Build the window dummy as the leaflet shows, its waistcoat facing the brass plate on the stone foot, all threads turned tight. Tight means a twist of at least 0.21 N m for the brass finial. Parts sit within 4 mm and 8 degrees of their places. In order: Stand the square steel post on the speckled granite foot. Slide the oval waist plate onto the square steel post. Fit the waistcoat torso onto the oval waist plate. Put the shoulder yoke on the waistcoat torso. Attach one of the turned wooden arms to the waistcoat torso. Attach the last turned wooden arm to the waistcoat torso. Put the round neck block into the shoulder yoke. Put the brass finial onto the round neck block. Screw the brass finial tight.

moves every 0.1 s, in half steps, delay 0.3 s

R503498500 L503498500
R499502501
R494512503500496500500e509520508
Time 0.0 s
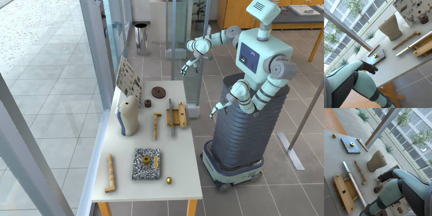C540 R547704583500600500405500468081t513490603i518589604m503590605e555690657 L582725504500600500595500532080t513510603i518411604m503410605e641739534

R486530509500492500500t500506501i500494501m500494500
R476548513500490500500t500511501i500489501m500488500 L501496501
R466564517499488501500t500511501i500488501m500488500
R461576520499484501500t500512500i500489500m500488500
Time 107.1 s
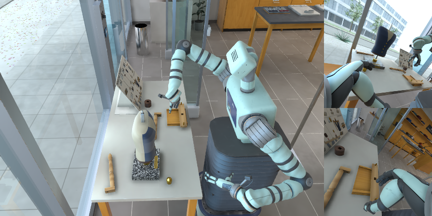C540 R519743540481598498551511585056t513505605i518574605m504573605e534654574 L572749425500534594600499500080t512525595i518397595m503396596e663741410

R523526537496534493500
R523526537497534494500
R524526535497536494500
R524526535497536494500
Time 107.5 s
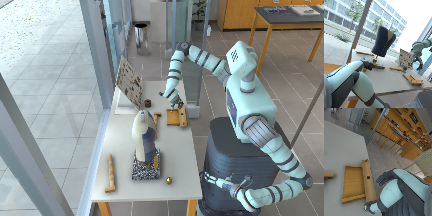C540 R525750549487599501575509565056t513505605i518574605m504573605e536662585 L572749425500534594600499501080t512525595i518397595m503396596e663741410

R523526537497536494500e517520539
R522526535497536494500
R523526534497534492500
R523524534496534493500
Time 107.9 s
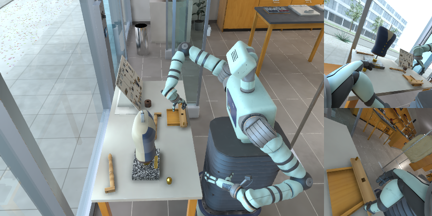C540 R529756555491600501589507545056t513505605i518574605m504573605e538666592 L572749425500534594600499501080t512525595i518397595m503396596e663741410

R522522532497532494500
R519518530499528496500
R513512518500518497500
R507506510499510499500
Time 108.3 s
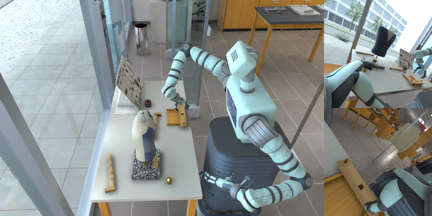C540 R534762563497600500598503520056t513505605i518574605m504573605e543671601 L572749425500534594600499501080t512525595i518397595m503396596e663741410

R504502504500506500500
hold
R501498501500500500500
hold
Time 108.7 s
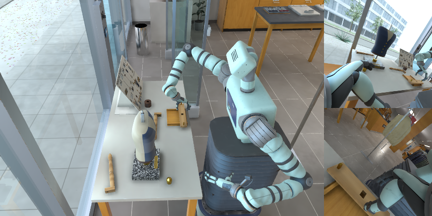C540 R537765567499600500600501504056t513505605i518574605m504573605e547674606 L572749425500534594600499501080t512525595i518397595m503396596e663741410

hold
hold
hold
hold
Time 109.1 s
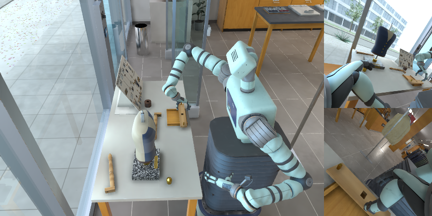C540 R537766568499600500600501503056t513505605i518574605m504573605e547674606 L572749425500534594600499501080t512525595i518397595m503396596e663741410

R501498499 L501498499
L501500499
R501496499
R501496499
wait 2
Rt500498500i500502500m500501500
Rt500494500i501507500m500505500
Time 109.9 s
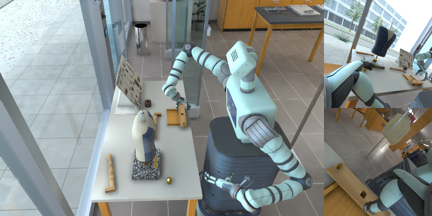C540 R537766567499600500600501503056t513505605i518574605m504573605e547674606 L572749425500534594600499501080t512525595i518397595m503396596e663741410

Rt500488500i502510501m501511501
Rt500488499i502513499m502514500
Rt500490499m502512500
Rm501507499
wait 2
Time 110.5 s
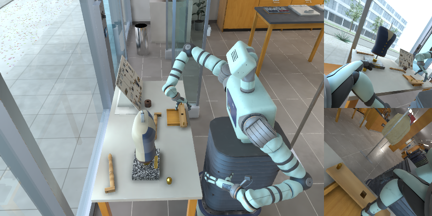C540 R537766567499600500600501503080t513494604i520586605m505585606e547674606 L572749425500534594600499501080t512525595i518397595m503396596e663741410

R503506500
R506514500t500507501i500498500m500497500
R506520500t500512501i500493500m500491500
R506522500500502500500t500514501i500490500m500488500
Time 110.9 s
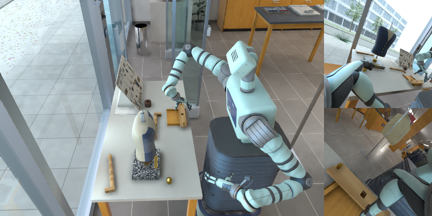C540 R537766567499600500600501503081t513490603i520586605m505590605e547674606 L572749425500534594600499501080t512525595i518397595m503396596e663741410

R504522499t500506500m500488500
R504520499t500505500i501498499m500495500
R504520499500500500500i501497500m500495500
R503522500t500507500i500499500m500499500
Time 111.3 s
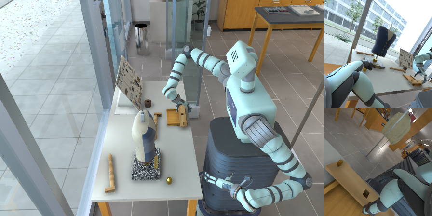C540 R537771567500600500600500503064t513502605i519577606m505580605e545677605 L572749425500534594600499501080t512525595i518397595m503396596e663741410

R503524500t500501500m500498500
R501522501t500504500i500499500m500498500
R501516501t500498500
R503508500m500499500
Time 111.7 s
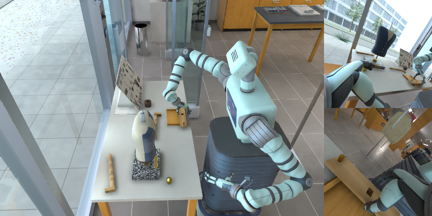C540 R538776567500600500600500502056t513506604i520575606m505575605e544680604 L572749425500534594600499501080t512525595i518397595m503396596e663741410

R503502500
hold
Rt500503500i500498500m500497500
Rt500505500i500496500m500495500
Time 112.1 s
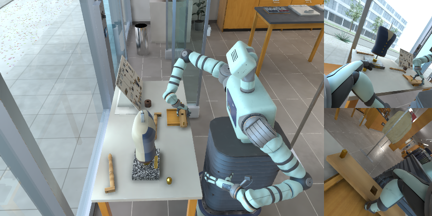C540 R538780567500600500600500502055t513506605i520574606m505574605e543683603 L572749425500534594600499501080t512525595i518397595m503396596e663741410

hold
Rt500505500i500496500m500495500
Rt500504500i500495500m500495500
Rt500504500m500495500
Rt500504500i500495500m500495500
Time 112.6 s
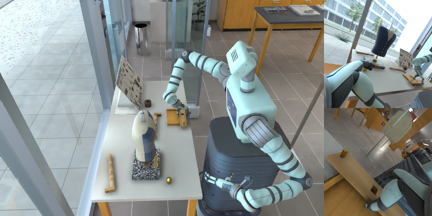C540 R538780567500600500600500503048t513509605i520571606m505569605e543683603 L572749425500534594600499501080t512525595i518397595m503396596e663741410

Rt500499500i500495500m501500500
Ri500495500m500501500
Rt500503500i500499500m500498500
Rt500511499i499497499m500495499
Rt501517498i499495499m500492498
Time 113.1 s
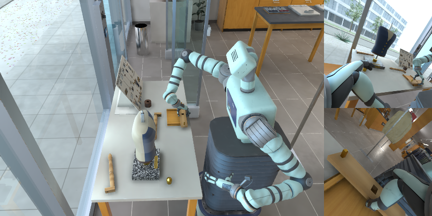C540 R538780567500600500600500503042t513510605i520565606m506566606e543683603 L572749425500534594600499501080t512525595i518397595m503396596e663741410

Rt501517497i499493499
Ri499492499m499491498
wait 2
R500488500
R500478500
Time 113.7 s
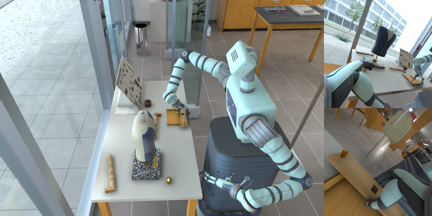C540 R538780567500600500600500503039t513513604i520564605m506565605e543683603 L572749425500534594600499501080t512525595i518397595m503396596e663741410

R500464497500498500500
R499450493499494501500
R496438487494486506500
R491432480492480509500e508452497
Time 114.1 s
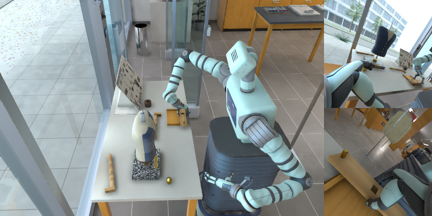C540 R538778567500600500600500503039t513512604i519564605m505564605e543682604 L572749425500534594600499500080t512525595i518397595m503396596e663741410

R487430473490476510500e508454497
R486430469489472511500e510458496
R484432468487470513500
R481432468487470513500
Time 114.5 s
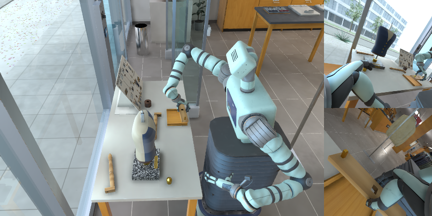C540 R536766564496600496599505512039t513512604i519564605m505564605e546673605 L572749425500534594600499500080t512525595i518397595m503396596e663741410

R483432469489470511500
R483434469489470511500
R483438466490468513500
R483438466492468511500
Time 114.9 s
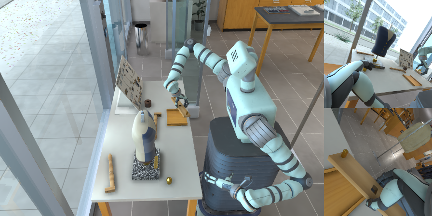C540 R532751557488598485593516533039t513512604i519564605m505564605e548665604 L572749425500534594600499500080t512525595i518397595m503396596e663741410

R483438466492468511500
R481440468492468511500
R481442468492468511500
R481442468492468511500
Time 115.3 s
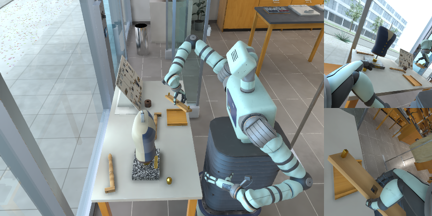C540 R528737550484596475581527552039t513512604i519564605m505564605e549657602 L572749425500534594600499500080t512525595i518397595m503396596e663741410

R481444468494468511500e503468477
R481446465494466511500t500516498i500492499
R481446465494466511500
R480446466494468511500
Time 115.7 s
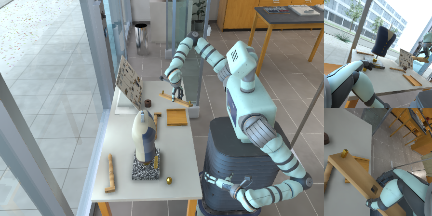C540 R523725542484592465563537568039t513512604i519564605m505564605e550652599 L572749425500534594600499500080t512525595i518397595m503396596e663741410

R481448468496468510500
R480450466497466511500
R480452463497466511500
R480452463497466511500
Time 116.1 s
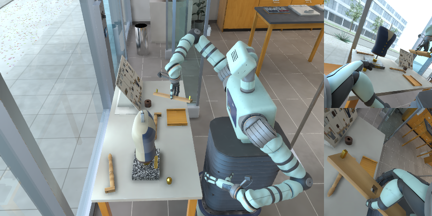C540 R518713534486590458541544580039t512512605i520564606m505564605e551645594 L572749425500534594600499501080t512525595i518397595m503396596e663741410

R480454463499466513500
R480456463500466511500
R480456463500466511500
R478458462500466511500
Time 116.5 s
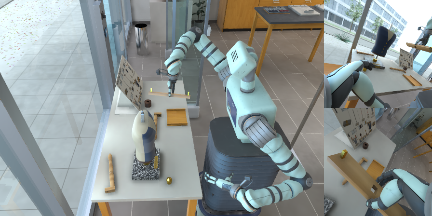C540 R513703526491588453515548587039t512512605i520564606m505564605e550641588 L572749425500534594600499501080t512525595i518397595m503396596e663741410

R478460462502466510500
R478460462502466510500
R478462462503466511500
R478464462504466513500
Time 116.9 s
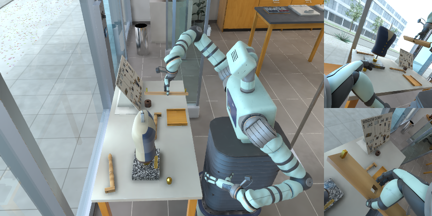C540 R508694517496588452488547587039t512512605i520564606m505564605e549637581 L572749425500534594600499501080t512525595i518397595m503396596e663741410

R480466461504466513500
R480468461504466510500
R477470461504466510500
R477472461506466511500
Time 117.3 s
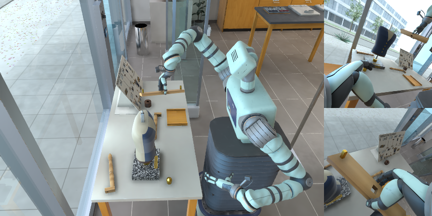C540 R503686508502589455462543582039t512512605i520564606m505564605e549634573 L572749425500534594600499501080t512525595i518397595m503396596e663741410

R478474459509466511500
R478476459509468511500
R478478459509468511500
R478480459509466511500
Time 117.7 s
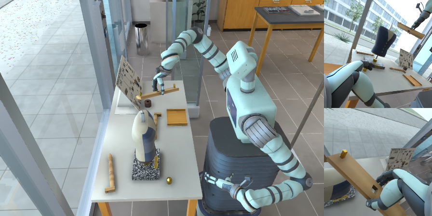C540 R498681499507591460438536570039t512512605i520564606m505564605e547633565 L572749425500534594600499501080t512525595i518397595m503396596e663741410

R478482459509468511500
R478484459511468511500
R478488459511468511500
R477488458511468511500
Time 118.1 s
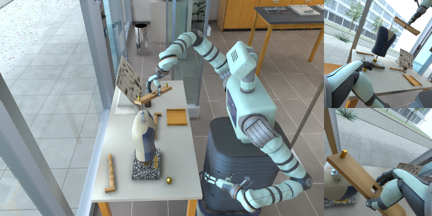C540 R493676490509595469420525554039t512512605i520564606m505564605e546632556 L572749425500534594600499501080t512525595i518397595m503396596e663741410

R477490458513468510500
R480494458513470510500
R480498458514470511500
R478498459514470511500
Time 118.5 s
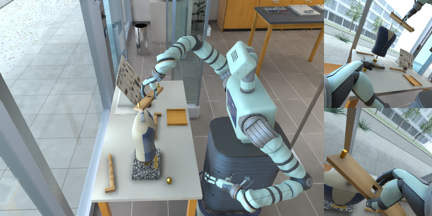C540 R487674481508598480407515535039t512512605i520564606m505564605e545634545 L572749425500534594600499501080t512525595i518397595m503396596e663741410

R481498462513474510500
R484500468511478508500
R490498479507484507500
R496498490501490504500
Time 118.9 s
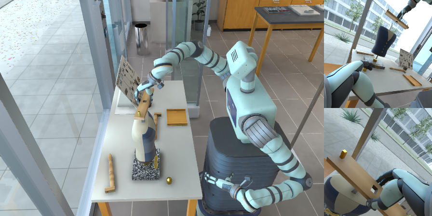C540 R482674471504600493401505513039t512512605i520564606m505564605e544638534 L572749425500534594600499501080t512525595i518397595m503396596e663741410

R500496497500494503500
hold
hold
hold
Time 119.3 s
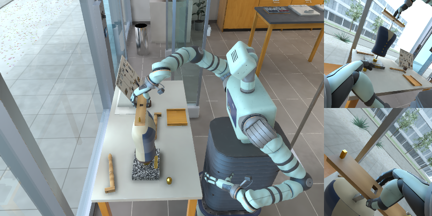C540 R478675466500600500400500501039t512512605i520564606m505564605e544641528 L572749424500534594600499501080t512525595i518397595m503396596e663741410

hold
hold
R504496504
hold
hold
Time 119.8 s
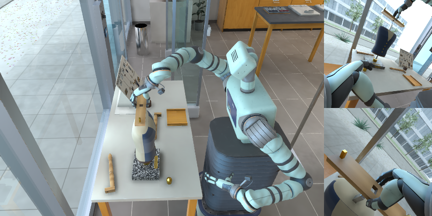C540 R478675466500600500400500500039t512512605i520564606m505564605e544642527 L572749425500534594600499501080t512525595i518397595m503396596e663741410

hold
R503502503
R504508504499502499500
R504514504
R504520504499502499500
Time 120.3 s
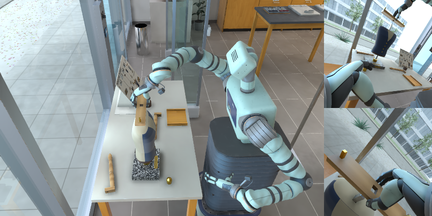C540 R478675466500600500400500500039t512512605i520564606m505564605e544641528 L572749425500534594600499500080t512525595i518397595m503396596e663741410

R504524504
R506524503497502500500
R504518504
R503514503t502516497m500492498
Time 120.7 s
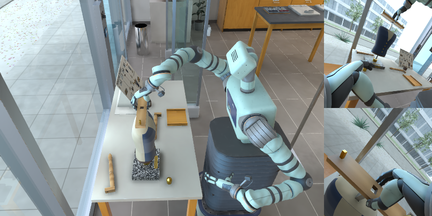C540 R479679466501600499400501501039t512512605i520564606m505564605e543642529 L572749425500534594600499500080t512525595i518397595m503396596e663741410

R503508503
R503502503
R503498503
hold
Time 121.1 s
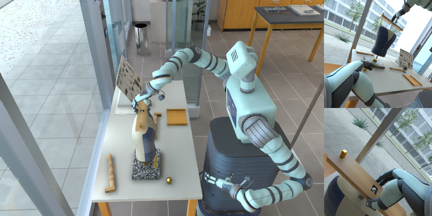C540 R479684466501600498400501502039t512512605i520564606m505564605e542643531 L572749425500534594600499500080t512525595i518397595m503396596e663741410

hold
R503502503500498500500
R501512501500496500500
R501522501500494500500
R501530501499494501500
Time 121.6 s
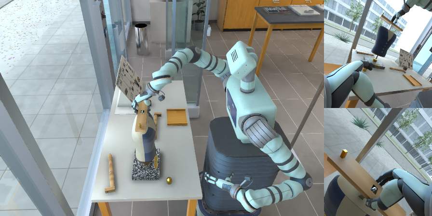C540 R479684466501600498400501502039t513512605i520564606m505564605e542643531 L572749425500534594600499501080t512525595i518397595m503396596e663741410

R501532501499494501500
R504530501499494499500
R504524501499496499500
R501516501
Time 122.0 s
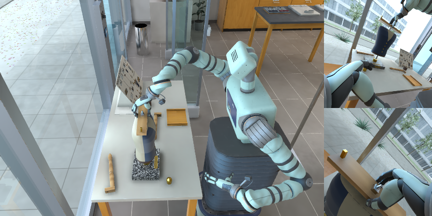C540 R479692466500600498400500497039t513512605i520564606m505564605e539645533 L572749425500534594600499501080t512525595i518397595m503396596e663741410

R503510503
R503504503
R503502503
Rt500512498i499494499m500494499
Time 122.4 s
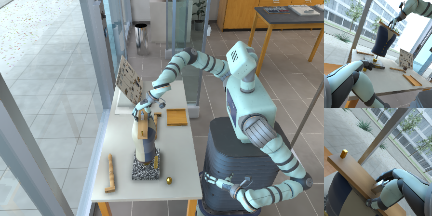C540 R479696465501600497400501495039t513512605i520564606m505564605e538647534 L572749425500534594600499500080t512525595i518397595m503396596e663741410

Rt500504500i500498500m500498500
Rt500499500i500501500m500501500
Rt500499500i500502500m500502500 L501496501
Rt500499500i500502500m500502500
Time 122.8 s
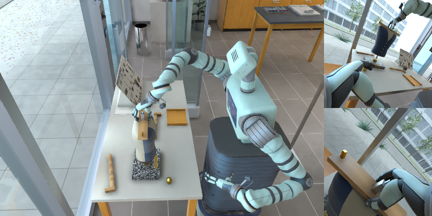C540 R479696466501600497400500495039t513512604i520564606m505564605e538647534 L572749425500534594600499501080t512525595i518397595m503396596e663741410

Rt500498500i500503500m500503501
Rt500495500i500506500m500507501
Rt500493500i500509500m500512501
Rt500495500m500512501
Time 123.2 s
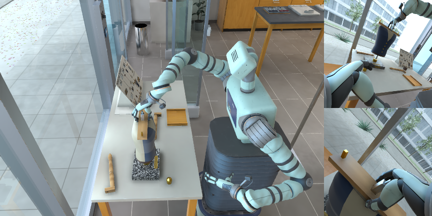C540 R479696466501600497400500495043t513510605i520566606m505565604e538647534 L572749425500534594600499501080t512525595i518397595m503396596e663741410

Ri500504500m501510501
hold
Rm500499500
Rm500496500
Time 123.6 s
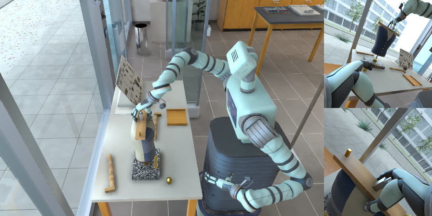C540 R479697466501600497400501495058t513504605i520574606m505576605e538647534 L572749425500534594600499501080t512525595i518397595m503396596e663741410

hold
hold
R501488501
R503478503
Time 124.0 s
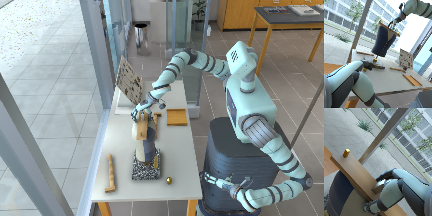C540 R479697466501600497400501495060t513503605i520575606m505576606e538647534 L572749425500534594600499501080t512525595i518397595m503396596e663741410

R503464503
R501450504
R501440507500502500500
R503440511500506500500t500497500i500504500m500504500
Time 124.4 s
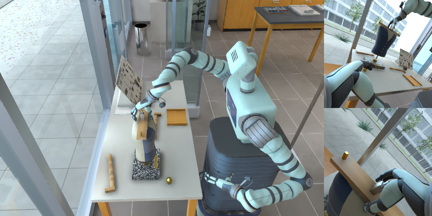C540 R479694466501600497400501495059t513503605i520575606m506575606e538647534 L572749425500534594600499501080t512525595i518397595m503396596e663741410

R506450520500512500500
R506462528500520500500t500497500
R506476537500528500500
R506486542501534501500
